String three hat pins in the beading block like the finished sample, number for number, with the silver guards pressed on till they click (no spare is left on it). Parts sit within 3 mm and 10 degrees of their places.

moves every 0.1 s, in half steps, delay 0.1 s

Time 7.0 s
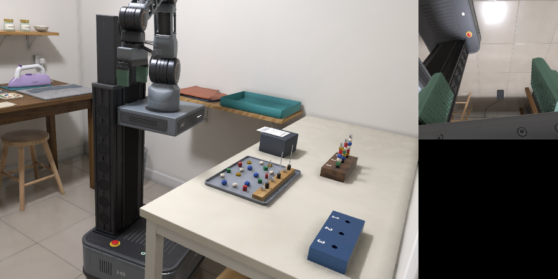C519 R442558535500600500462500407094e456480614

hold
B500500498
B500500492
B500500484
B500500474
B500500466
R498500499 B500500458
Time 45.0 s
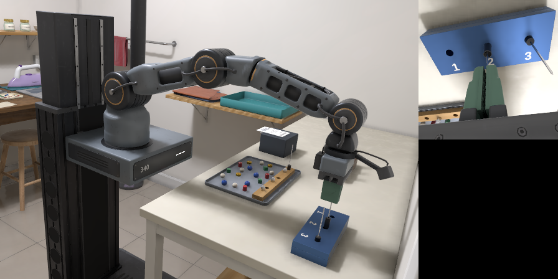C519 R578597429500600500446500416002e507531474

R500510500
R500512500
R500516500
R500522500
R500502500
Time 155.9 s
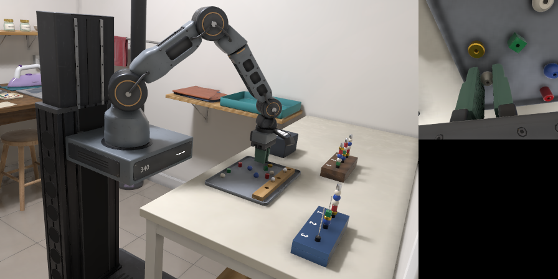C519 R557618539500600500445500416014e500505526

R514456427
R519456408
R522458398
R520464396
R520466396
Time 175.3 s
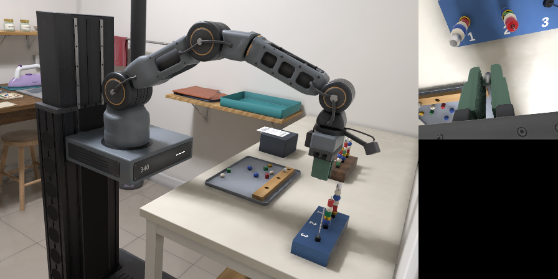C519 R575588439500600500445500416011e503518480

R514516453
R507512479
R503504492
hold
hold
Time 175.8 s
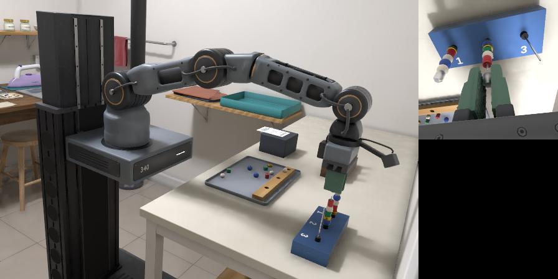C519 R578589428500600500445500416011e507531473

R502508500
R502514500
R500520502
R500520502
R500516500
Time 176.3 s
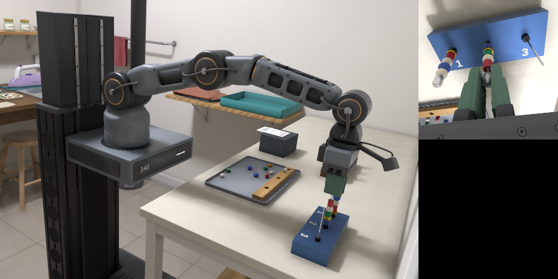C519 R578592428500600500445500416011e507532473

R500512500
hold
hold
hold
R500500500500500500510
R500500500500500500507
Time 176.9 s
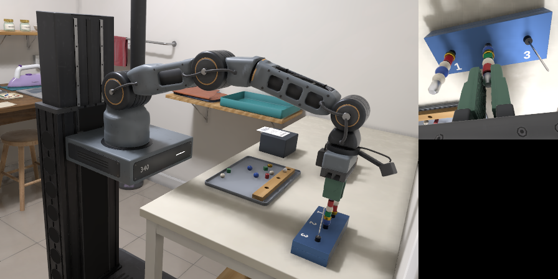C519 R578594428500600500445500416011e507533473

hold
hold
hold
hold
R500498498
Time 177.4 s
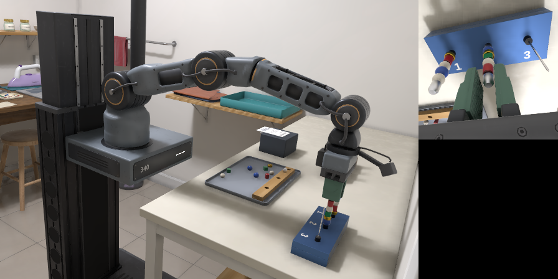C519 R578594428500600500445500416018e507533473

R500486500
R500474500
R500478500
hold
R500500500
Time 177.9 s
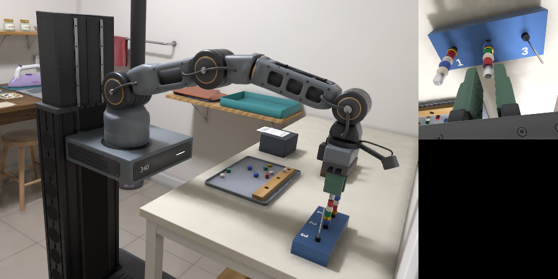C519 R578591428500600500445500416018e507532473

R500500500500500500482
hold
R498500500
hold
hold
hold
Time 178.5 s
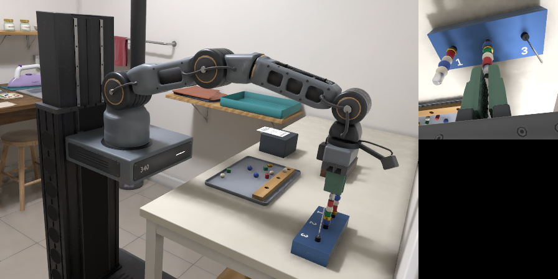C519 R578591428500600500445500416002e507531473

hold
hold
R500502500
R500512500
R500524500
R500528500
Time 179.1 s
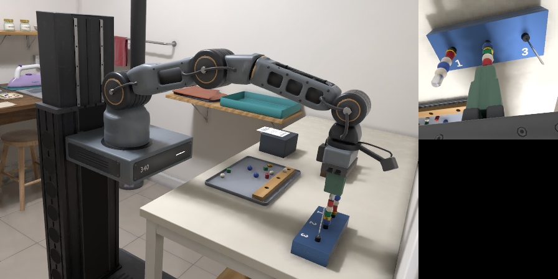C519 R578592428500600500445500416000e507532473

R500536500
R500536500
hold
R498518502
R498504502
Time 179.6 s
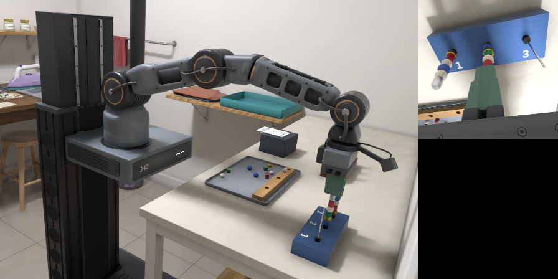C519 R578592428501600499445500416000e507532473

R500500500
hold
hold
R499484504500500500520
R499470510500502500500
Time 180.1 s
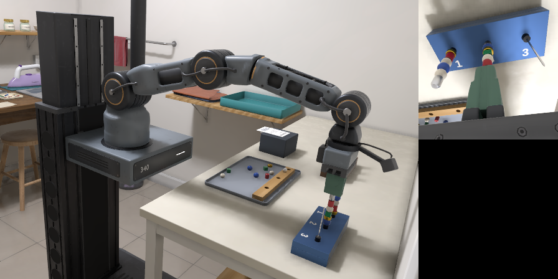C519 R578592428500600500445500416000e507532473

R493470535500508500500
R485486563500514500500
R482498588500518500500
R478508602500522500500
R478516606500524500500
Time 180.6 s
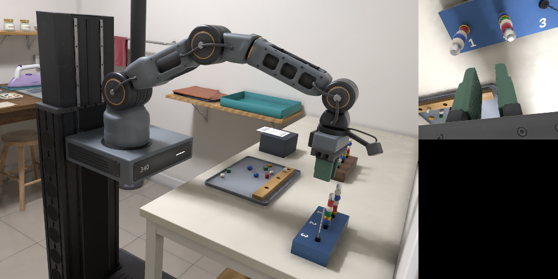C519 R576588443500600500437500423020e504518480

R478520606502524500500
R478522606502524502500
R478526604500524502500
R480528604500522500500
R480528604502522500500
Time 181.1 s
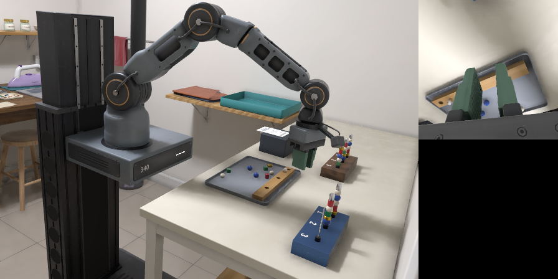C519 R570594470500600499421500438020e499505493

R478528604502524500500
R478530604500524500500
R478532602500522500500
R480534602500522500500
R480538600500522500500
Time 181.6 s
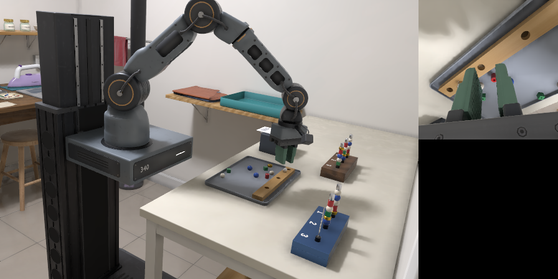C519 R565601498500600500410500456020e497500505

R480540600502522500500
R481542596502522500500
R482544588500520500500
R487542567500516500500
R490538543502510500500
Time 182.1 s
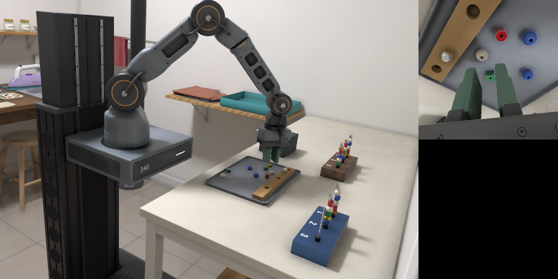C519 R560612522500600499404500473020e499502517

R495522520
hold
R500500500500500500500
hold
R500500500
R500502500
R500514500
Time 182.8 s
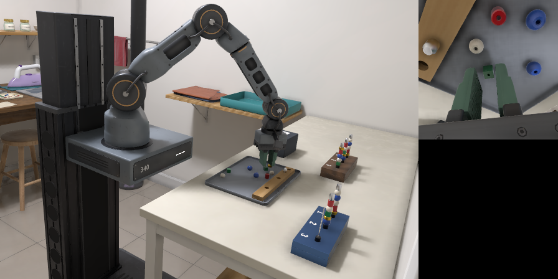C519 R559616526500600500403500476020e501504520

R500524500
R500524500
R500518500
R500510500
R500504500
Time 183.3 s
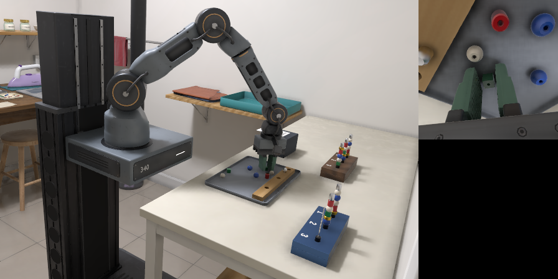C519 R559621526500600500403500476020e503507520

hold
R500500500500500500488
hold
hold
hold
hold
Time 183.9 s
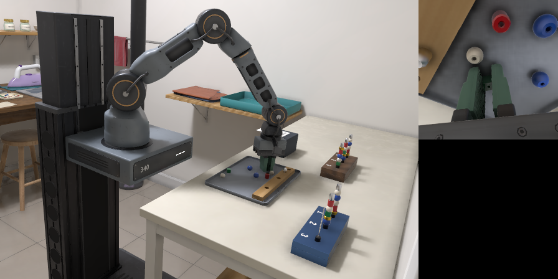C519 R559621526500600500403500476012e504507520

hold
R500490500500500500495
R500470500
R502458486500498500500
R503456464500494500500
R507460436500488500500
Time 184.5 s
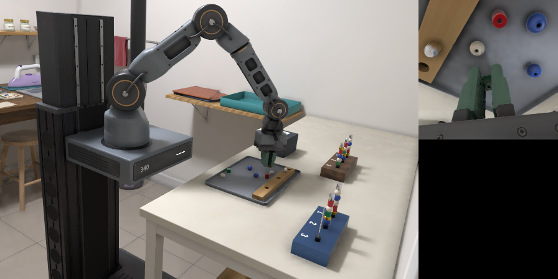C519 R560615525500600500403500475012e501504519

R510458415500482500500
R511458401500480500500
R510460394500480500500
R510462392500480500500
R512464393498480500500
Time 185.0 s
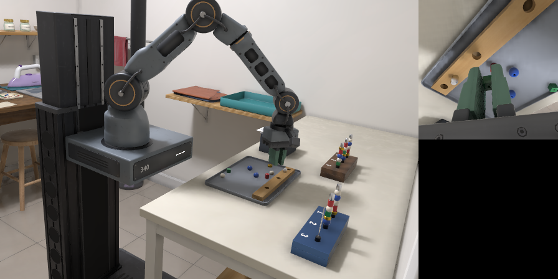C519 R562605501500600501408500460012e497500509

R512466393498480500500
R510466392500478500500
R511468390500478500500
R511470390500480500500
R510472392498480502500
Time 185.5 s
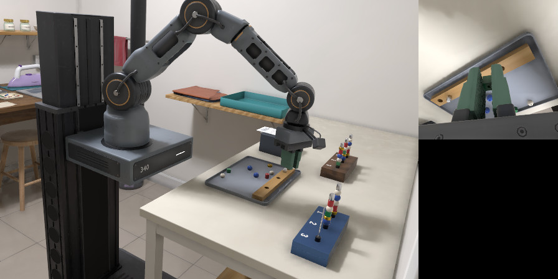C519 R565596473500600501418501443012e496501497

R513472391498478500500
R513474391500478500500
R511474390500478500500
R511478390500478500500
R511482388498480500500
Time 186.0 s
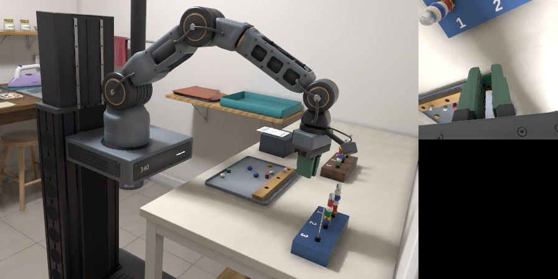C519 R567589444500600501430500428012e498508484

R513488389498480500500
R513494391500480500500
R511504407500482498500
R507520432500486498500
R505522464498492500500
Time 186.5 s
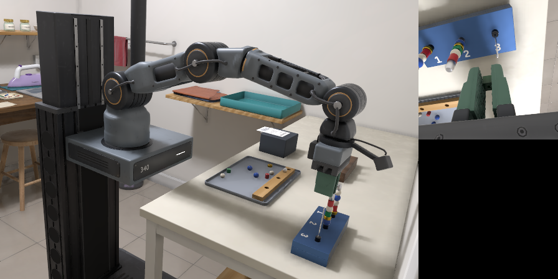C519 R570588417500600501443501418012e502528469

R504512486
R503502496
hold
hold
R500502502
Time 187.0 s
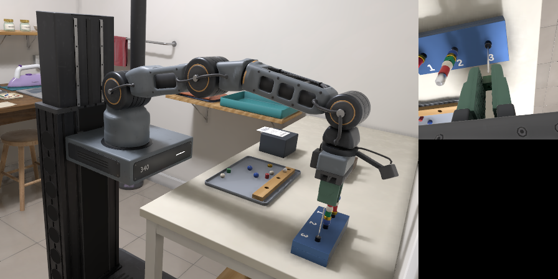C519 R570590414499600500445500416012e504536466

R500506502
R500510500
R500512500
R500512500
R500512500
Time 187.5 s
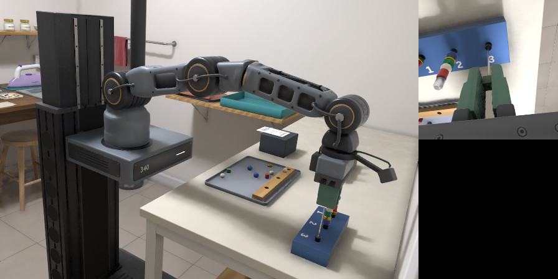C519 R570592414499600500445500416012e504536466

R500512500
R500512500
R500508500
hold
hold
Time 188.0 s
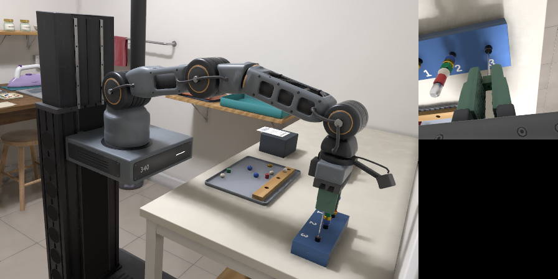C519 R570595414499600500445500416012e504536466

R500516500
R500534500
R500546500
R500544500
R500544500
R500540500500500498512
